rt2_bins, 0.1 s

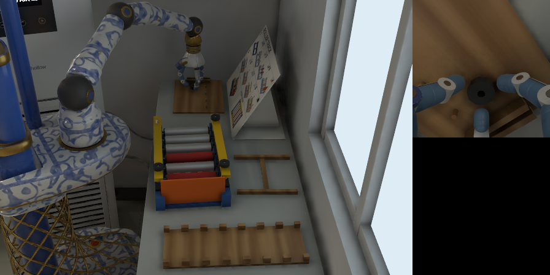R 604 223 31, -1 1 -100, 17 99 0, 41, tips 0 -29 147, 25 14 146, -25 15 147. Base. Camera -302 -1437 1071, 41 71 -57, 87 -50 0

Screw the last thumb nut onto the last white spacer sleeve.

0 128 129 127 128 128 128 181 128 128 128 128 128 128 128 128 128 128 128 128
